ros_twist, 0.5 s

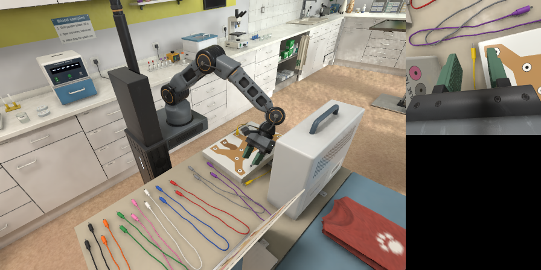R 52 -515 127, -61 4 -79, 7 100 0, 40. Base. Camera -455 -889 699, 49 65 -58, 76 -65 -8

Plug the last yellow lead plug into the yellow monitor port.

twist: {linear: {x: -0.016, y: -0.027, z: -0.042}, angular: {x: 0.02, y: 0.15, z: -0.01}}
gripper: {position: 0.040}
cmd_vel: {linear: {x: 0.000, y: 0.000}, angular: {z: 0.000}}
